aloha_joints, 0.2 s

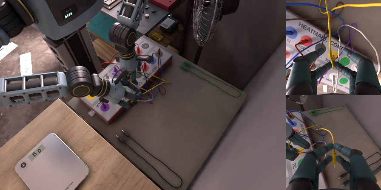R joints 102 61 -113 121 -96 33 -97, 490 -103 145, 39 56 -73, 89 -42 15, 0, tips 19 -6 131, 19 7 131, -19 14 131, -19 -10 131. L joints 121 1 -127 102 -64 55 23, 398 -18 95, 5 4 -100, 50 -87 0, 44, tips 19 30 131, 19 -30 131, -19 -8 126, -19 9 127. Torso joints 731. Base. Camera 745 -328 751, -34 35 -87, 77 64 -4
[2.114, 0.022, -2.213, 1.778, -1.122, 0.954, 0.393, 0.39, 0.019, 0.030, 0.131, 0.019, -0.030, 0.131, -0.019, -0.008, 0.126, -0.019, 0.009, 0.127, 1.782, 1.065, -1.977, 2.110, -1.676, 0.578, -1.684, 0.00, 0.019, -0.006, 0.131, 0.019, 0.007, 0.131, -0.019, 0.014, 0.131, -0.019, -0.010, 0.131, 0.731, 0.000, 0.000, 0.000]

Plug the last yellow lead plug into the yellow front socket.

[2.105, 0.015, -2.222, 1.776, -1.132, 0.942, 0.401, 0.39, 0.019, 0.030, 0.131, 0.019, -0.029, 0.131, -0.019, 0.008, 0.117, -0.019, -0.008, 0.117, 1.782, 1.065, -1.977, 2.110, -1.676, 0.578, -1.684, 0.00, 0.019, -0.003, 0.130, 0.019, 0.004, 0.129, -0.019, 0.009, 0.129, -0.019, -0.005, 0.129, 0.731, 0.000, 0.000, 0.000]
